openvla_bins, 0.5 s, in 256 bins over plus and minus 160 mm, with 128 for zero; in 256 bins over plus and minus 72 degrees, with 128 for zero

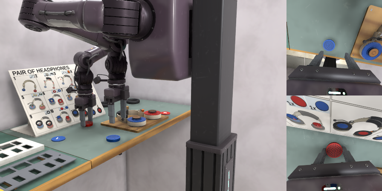R -260 121 1245, 2 98 19, 33 -19 92, 54. L -99 86 1058, 2 98 20, 46 -18 87, 71. Base. Camera 375, -1 -98 -20

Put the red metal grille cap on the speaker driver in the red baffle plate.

148 101 127 128 125 127 101 128 128 128 128 128 128 165 128 128 128
